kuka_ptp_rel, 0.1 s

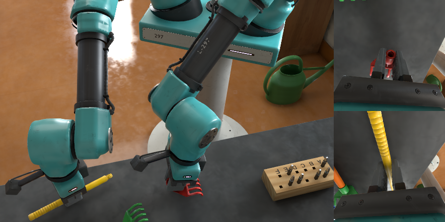R joints -9 71 54 -23 61 -121, 820 -142 807, 0 0 -100, -62 -79 0, 13. L joints -14 57 86 -20 36 146, 719 70 819, 8 -16 -98, -89 -46 0, 17. Camera 1173 196 1544, -66 -21 -72, -31 95 1

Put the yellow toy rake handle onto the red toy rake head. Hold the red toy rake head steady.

R: PTP_REL {A1 -0.09, A2 -0.24, A3 -0.01, A4 0.06, A5 0.25, A6 -0.03}
R: GRIP(0.1)
L: PTP_REL {A1 -0.08, A2 -0.24, A3 -0.03, A4 0.12, A5 0.26, A6 -0.07}
L: GRIP(0.0)
